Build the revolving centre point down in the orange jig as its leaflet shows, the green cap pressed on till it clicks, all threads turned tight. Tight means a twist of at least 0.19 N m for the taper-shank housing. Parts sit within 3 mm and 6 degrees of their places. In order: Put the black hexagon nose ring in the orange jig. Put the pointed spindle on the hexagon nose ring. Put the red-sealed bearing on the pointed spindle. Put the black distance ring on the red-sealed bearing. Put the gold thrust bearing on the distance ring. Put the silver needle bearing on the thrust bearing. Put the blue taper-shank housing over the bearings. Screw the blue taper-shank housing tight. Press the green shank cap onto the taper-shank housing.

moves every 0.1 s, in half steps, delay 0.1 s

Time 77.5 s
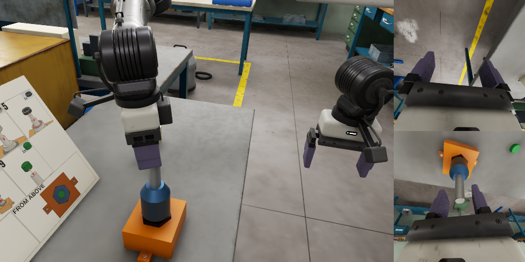C533 R484584351508600501479500598045e473524430 L574593362500600500403500523094e654553376

R506540503496488512460
R502522500499496504460
R502510500500500500460
hold
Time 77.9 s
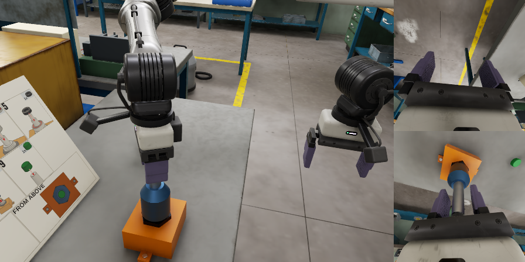C533 R485591351500600500472500596041e474528430 L574593362500600500403500523094e654553376

R500500500500500500464
hold
hold
hold
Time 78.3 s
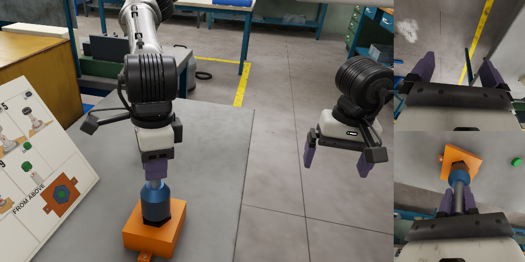C533 R486591351500600500472500596022e475528430 L574593362500600500403500523094e655553376

hold
R500500502500528500500
R500500502500558500500
R500500502500584500500
R498500502500600500500e501506504
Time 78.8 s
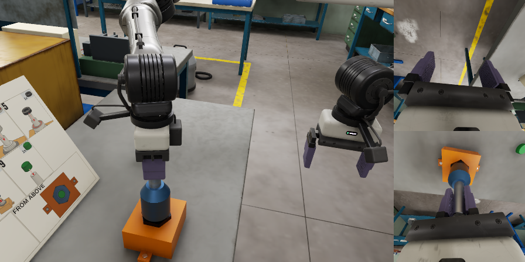C533 R486591351500600500498500600022e475528430 L574593362500600500403500523094e655553376

R498500502500608500500
R500500502500610500500
R500500502500610500500
R500500502500608500500
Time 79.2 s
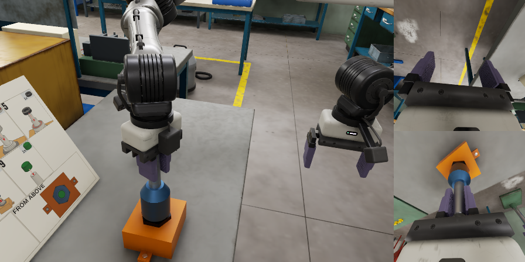C533 R486591351500600500568500573022e476531431 L574593362500600500403500523094e655553376

R500500502500608500500
R500500502500608500500e503510504
R500500502500610500500
R500500502500610500500
